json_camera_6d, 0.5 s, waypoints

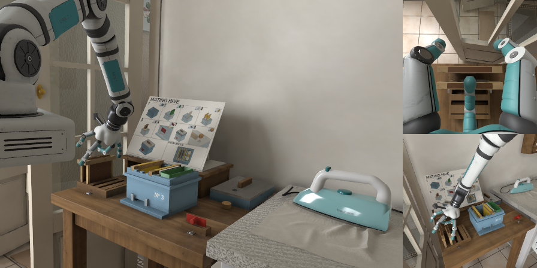R -418 80 1275, -52 74 44, 85 48 19, 114, tips 0 -80 147, 76 -24 147, 56 77 144, 12 -16 109, -91 -30 144. Base. Camera 1227, 5 -99 -15
{"arm": {"position": [-0.418, 0.080, 1.275], "rotation": [0.069, -0.473, 0.878, 0.853, 0.485, 0.194], "gripper": 0.114, "thumb": [0.000, -0.080, 0.147], "index": [0.076, -0.024, 0.147], "middle": [0.056, 0.077, 0.144], "ring": [0.012, -0.016, 0.109], "little": [-0.091, -0.030, 0.144]}, "base": [0.000, 0.000, 0.000]}

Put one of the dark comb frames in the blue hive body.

{"arm": {"position": [-0.418, 0.080, 1.275], "rotation": [0.070, -0.473, 0.878, 0.853, 0.484, 0.193], "gripper": 0.108, "thumb": [0.000, -0.081, 0.147], "index": [0.076, -0.024, 0.146], "middle": [0.049, 0.067, 0.148], "ring": [0.012, -0.016, 0.110], "little": [-0.080, -0.026, 0.148]}, "base": [0.000, 0.000, 0.000]}
